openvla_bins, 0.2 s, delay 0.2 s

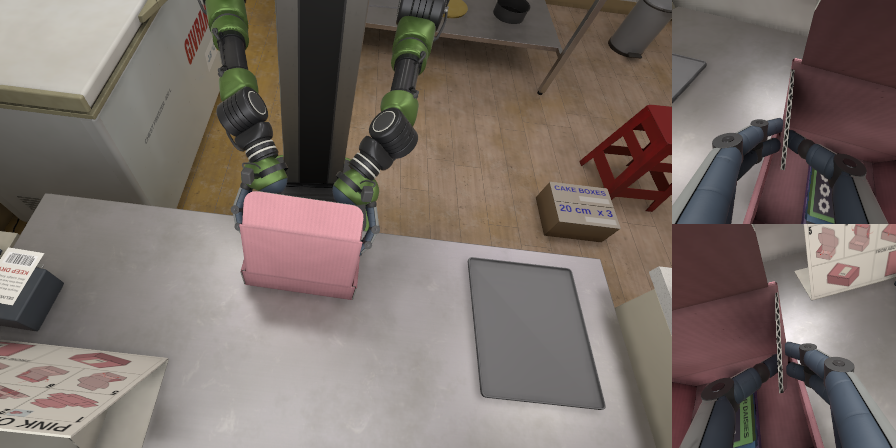R -168 16 779, -25 96 15, -96 -26 11, 0, tips 0 -8 141, 12 7 147, -12 9 143. L 37 45 781, -2 98 18, -99 0 -14, 0, tips 0 7 141, 12 -7 147, -12 -10 144. Base. Camera 1624, 8 -51 -85

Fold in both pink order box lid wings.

126 127 136 106 118 112 0 128 127 129 128 128 128 128 128 128 130 127 136 109 129 141 0 128 128 128 128 127 129 128 130 128 128 128 128
